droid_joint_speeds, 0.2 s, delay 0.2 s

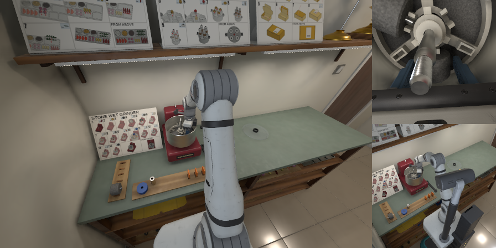R joints 6 28 102 0 50 -65, 587 -59 165, 0 0 -100, 85 -52 0, 66. Torso joints 548. Base. Camera 6 127 731, 75 -21 -63, -27 -96 0

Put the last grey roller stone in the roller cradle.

[0.00, -0.12, -0.07, 0.00, 0.19, 0.00, 0.40, 0.000, 0.000, 0.000, 0.00]
